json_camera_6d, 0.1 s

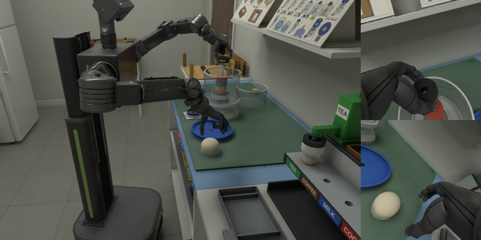R 117 41 1000, 1 90 44, 98 -10 18, 64, tips 13 1 105, 20 78 105, 5 77 105, -9 34 55, -18 33 50. L 208 -300 1325, 15 99 -2, -96 14 -25, 49, tips 13 -8 105, 20 -70 105, 5 -69 105, -8 -35 48, -18 -34 44. Base. Camera 603, -1 -90 -43
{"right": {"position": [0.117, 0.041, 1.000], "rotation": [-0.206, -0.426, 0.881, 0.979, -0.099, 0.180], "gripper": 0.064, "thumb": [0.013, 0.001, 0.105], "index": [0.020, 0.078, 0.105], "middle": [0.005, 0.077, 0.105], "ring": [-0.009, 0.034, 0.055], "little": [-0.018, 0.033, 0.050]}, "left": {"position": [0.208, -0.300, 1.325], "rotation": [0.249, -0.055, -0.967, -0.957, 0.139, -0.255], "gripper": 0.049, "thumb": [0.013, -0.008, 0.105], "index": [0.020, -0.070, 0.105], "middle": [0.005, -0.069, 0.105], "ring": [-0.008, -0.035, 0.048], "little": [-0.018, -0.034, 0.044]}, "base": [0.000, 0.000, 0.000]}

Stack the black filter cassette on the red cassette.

{"right": {"position": [0.117, 0.041, 1.000], "rotation": [-0.206, -0.426, 0.881, 0.979, -0.100, 0.180], "gripper": 0.064, "thumb": [0.013, 0.001, 0.105], "index": [0.020, 0.078, 0.105], "middle": [0.005, 0.077, 0.105], "ring": [-0.009, 0.034, 0.056], "little": [-0.018, 0.033, 0.050]}, "left": {"position": [0.201, -0.293, 1.318], "rotation": [0.251, -0.061, -0.966, -0.957, 0.135, -0.258], "gripper": 0.035, "thumb": [0.014, -0.024, 0.103], "index": [0.019, -0.060, 0.104], "middle": [0.005, -0.061, 0.104], "ring": [-0.008, -0.035, 0.048], "little": [-0.018, -0.034, 0.044]}, "base": [0.000, 0.000, 0.000]}
